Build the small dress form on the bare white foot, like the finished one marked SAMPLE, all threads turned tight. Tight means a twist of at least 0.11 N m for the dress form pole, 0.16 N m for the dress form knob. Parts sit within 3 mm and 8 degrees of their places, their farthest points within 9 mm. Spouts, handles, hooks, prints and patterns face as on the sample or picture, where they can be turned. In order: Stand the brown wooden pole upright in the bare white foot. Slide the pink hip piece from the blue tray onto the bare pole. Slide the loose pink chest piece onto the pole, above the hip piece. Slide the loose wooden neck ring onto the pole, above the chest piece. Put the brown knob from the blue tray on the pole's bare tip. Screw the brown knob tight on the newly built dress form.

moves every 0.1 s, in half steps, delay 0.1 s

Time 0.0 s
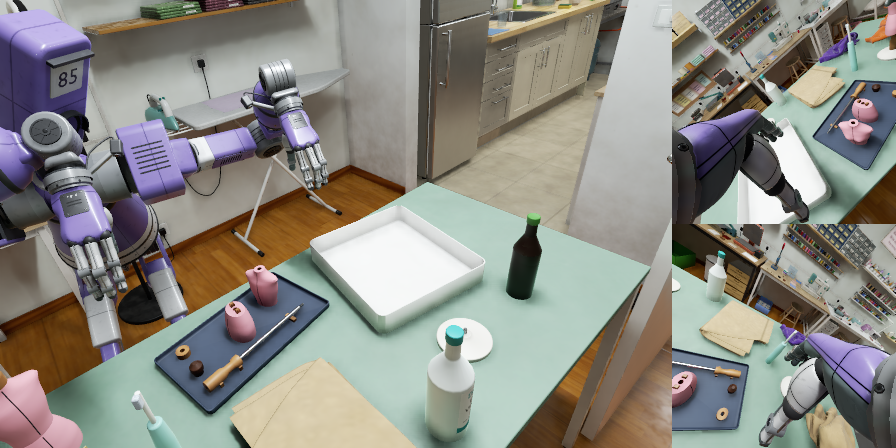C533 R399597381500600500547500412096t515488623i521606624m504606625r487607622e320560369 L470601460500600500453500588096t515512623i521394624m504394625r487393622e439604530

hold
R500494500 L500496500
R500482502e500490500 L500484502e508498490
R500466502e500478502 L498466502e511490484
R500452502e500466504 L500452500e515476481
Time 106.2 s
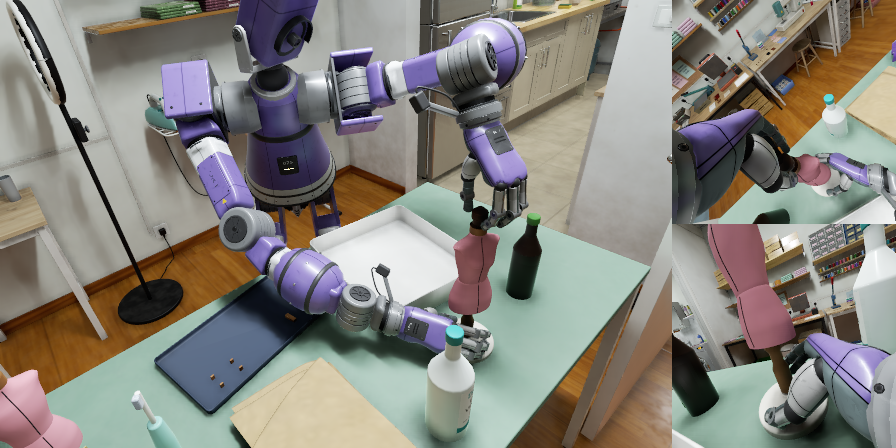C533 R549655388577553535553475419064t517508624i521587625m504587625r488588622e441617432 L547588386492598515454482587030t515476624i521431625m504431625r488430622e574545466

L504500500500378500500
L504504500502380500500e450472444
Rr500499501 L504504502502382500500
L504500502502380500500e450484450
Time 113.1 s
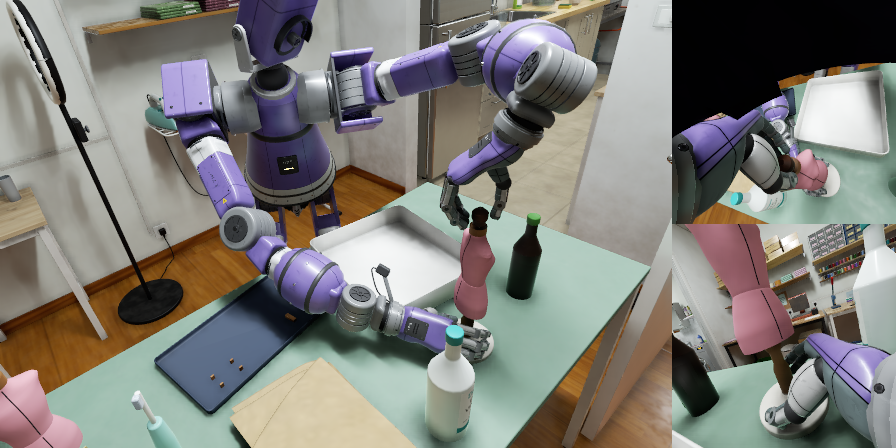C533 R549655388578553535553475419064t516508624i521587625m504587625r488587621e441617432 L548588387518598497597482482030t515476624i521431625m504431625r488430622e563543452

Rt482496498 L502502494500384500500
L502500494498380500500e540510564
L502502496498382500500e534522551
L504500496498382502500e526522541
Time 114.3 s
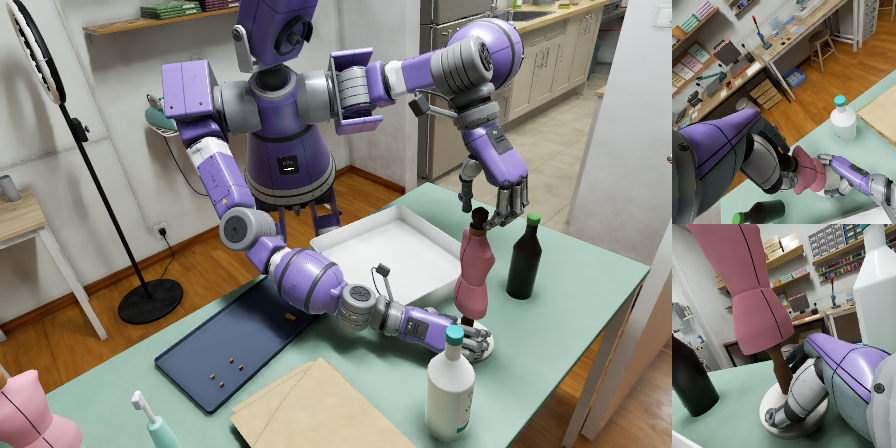C533 R549655388578553534553475419064t516508624i521587625m504587625r488587621e441618432 L548588386489598514441482579030t515476624i521431625m504431625r488430622e572545465

L504504500502382500500e454476444
L504502500502384500500
L502500502502382498500e452486448
L502502502502382500500e450484452
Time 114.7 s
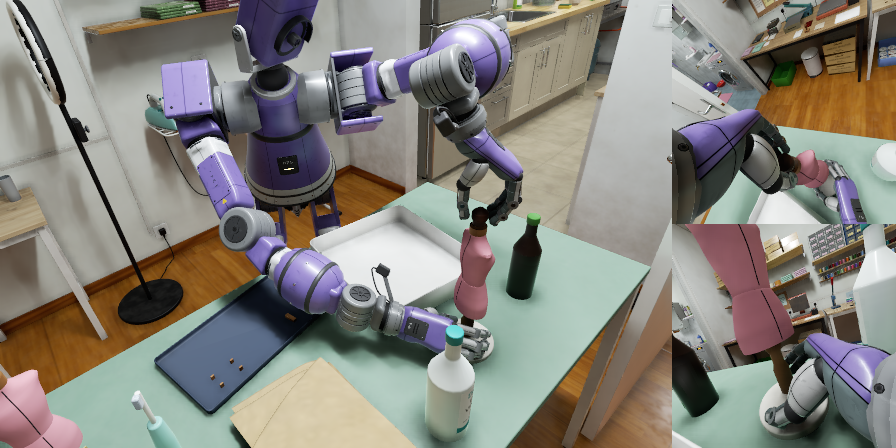C533 R549655388578553534553475419064t516508624i521587625m504587625r488587622e441617432 L548588386482598500402482500030t515476624i521431625m504431625r488430622e564541454

Rr499500499 L500502502500388500500e451476462
L502500500500392500500e457482468
L502500500500416498500
L502502500500440500500
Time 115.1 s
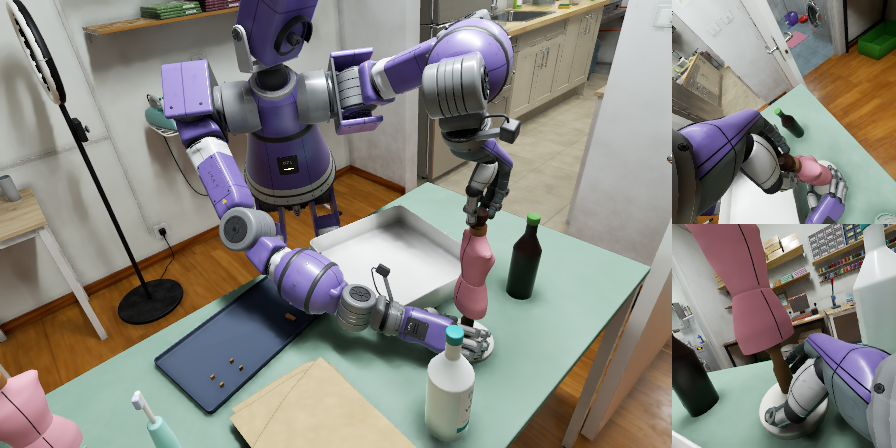C533 R549655388578553534553475419064t516508624i521587625m504587625r487587621e441617432 L548588386488598487432482429030t515476624i521431625m504431625r488430622e555537446

L500504500500468500500
Le494496498
hold
hold
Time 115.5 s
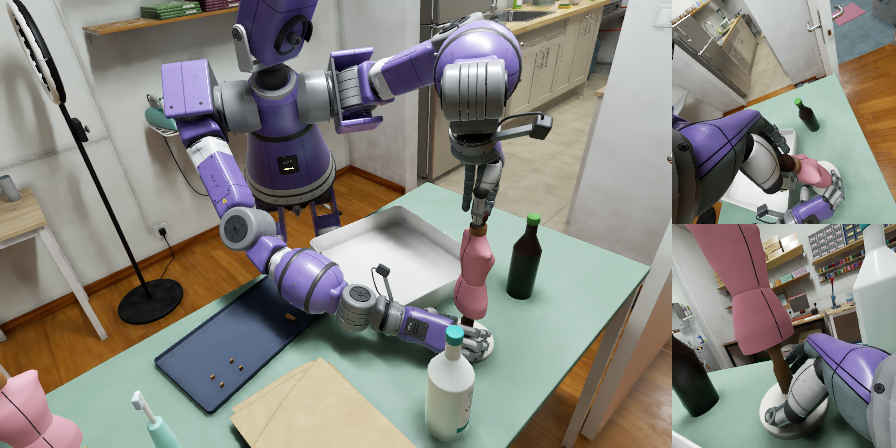C533 R549655388578553534553475419064t516508624i521587625m504587625r487588621e441617432 L548588387492598484455482413030t515476624i521431625m504431625r488430622e553538443

Rr500500501 Lt500499500i500501500m500501500r500502500
Rt482495497 Lt500493500i500506500m500507500r500508500
Lt500491500i500508500
Rr500499500 Lt500496500i500502500m500501500
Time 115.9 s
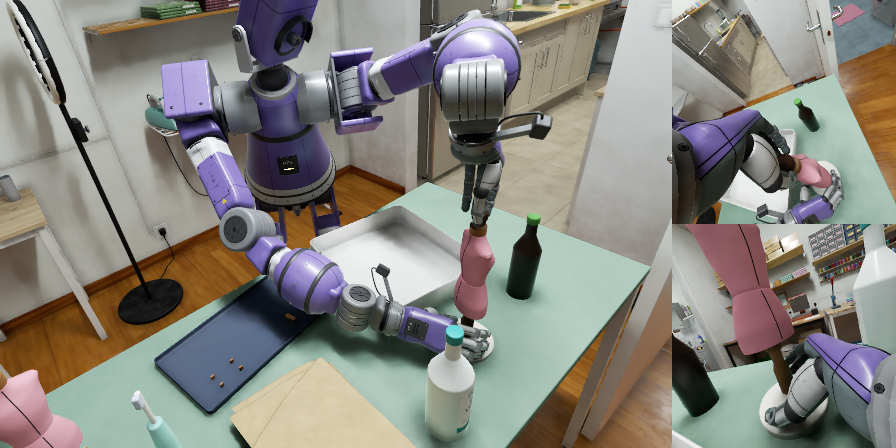C533 R549655388578553534553475419064t516508624i521587625m504587625r487588622e441618432 L548588387492598484454482413023t515473624i521434625m504435625r487434622e552537444

Rt482495498 Lt500495498i500501499m500499499
hold
Rt482496498 Lt500492498i500504499m500503499r500504500
L504500498502512500500m500503500
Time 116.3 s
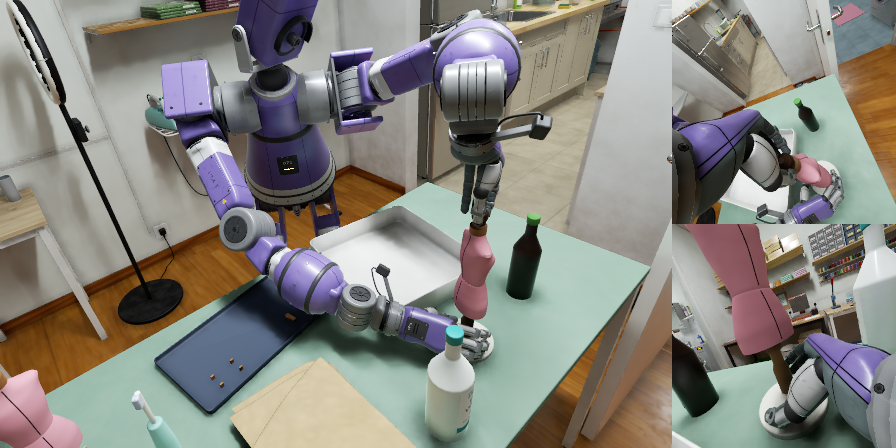C533 R549655388578553534553475419064t516508624i521587625m504587625r488587622e441618432 L548588386492598484454482413021t515471624i521436625m504435624r488438622e552537444

L504500498502530500500
L504502498500558500500
L504502496500586500500
L504500496500606500500e533488539
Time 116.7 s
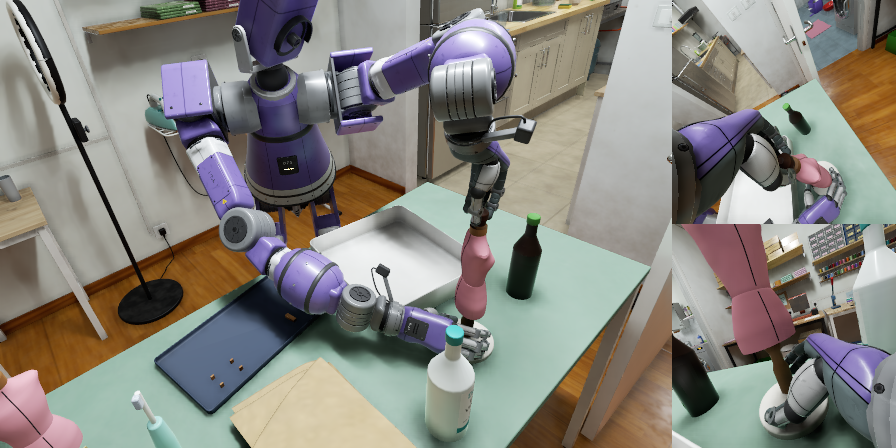C533 R549655388578553534553475419064t516508624i521587625m504587625r488587622e441618432 L548588386488599488432483429019t515471624i521436625m504437625r488441622e554537445

L502500494500614500500t501493499
Rt481495497 L502502496500612500500
Rr500499499 L500502494500616502500e546508552
L500502494500618502500e552524554
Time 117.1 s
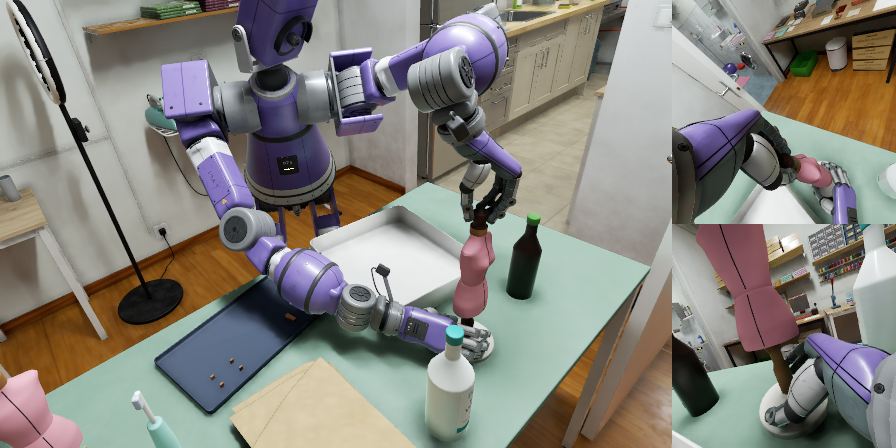C533 R549655388578553534553475419064t516508624i521587625m504587625r488588622e441618432 L548588386483599500401483499019t515471624i521436625m504437625r488441622e561536453

L498502496500616500500e554546548
L500502496500616500500
Rr500500501 L498502496500614500500
L498502496500614500500
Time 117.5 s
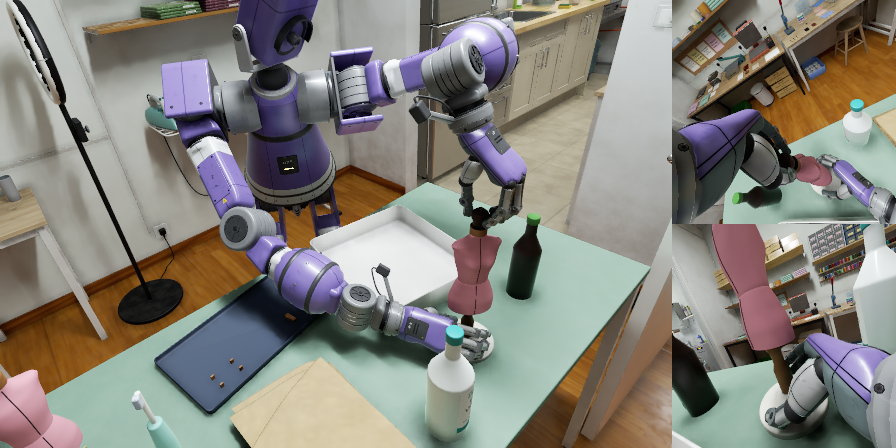C533 R549655388578553534553475419064t516508624i521587625m504587625r488587621e441617432 L548588386487598512426482565019t516470624i521436625m504437625r488441622e571543463

Rr500501501 L498502498500616502500
Rt482496497 L498502498500618502500
L498502500500618500500e508518508
L498502500500618500500
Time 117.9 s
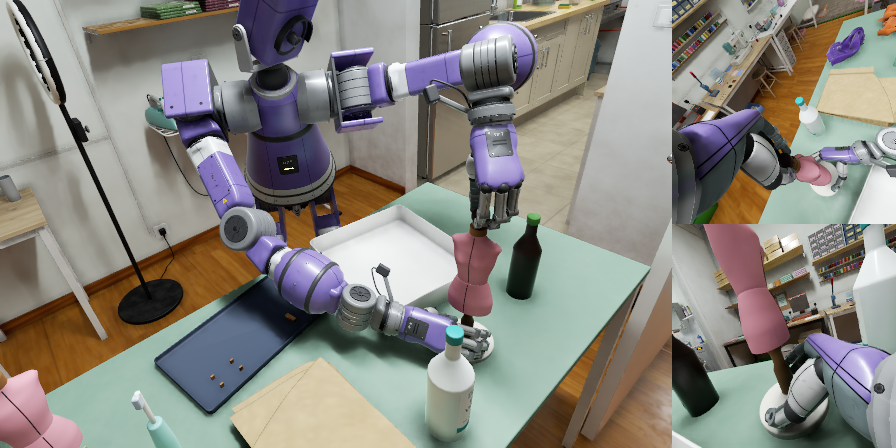C533 R549655388578553534553475419064t516508624i521587625m504587625r488588622e441617432 L547588386501598518506482598019t515470624i521436625m504437625r488441622e576550469

Rt482497498 L498502500500618500500
L498502500500618500500i499504499m501503499
Rt482498498 L498502502500616500500e476502451
Rt481498498r499499499 L500502502500618500500
